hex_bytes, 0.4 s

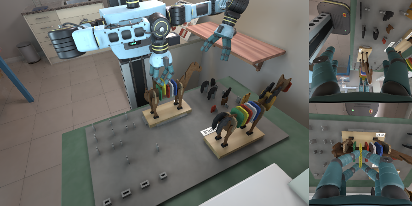R 5 392 561, 2 100 0, 90 -2 44, 0, tips 19 -6 129, 19 8 130, -19 7 130, -19 -8 130. L 275 383 757, -36 91 -22, 53 0 -85, 112, tips 19 66 131, 19 -66 131, -19 -66 131, -19 66 131. Base. Camera 1419, -5 68 73, 100 7 0

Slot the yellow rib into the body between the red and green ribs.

7FA802825800800800FFF800800800800800800800800800800800800801803801800800800000800800800800800800800800800800800800800800800
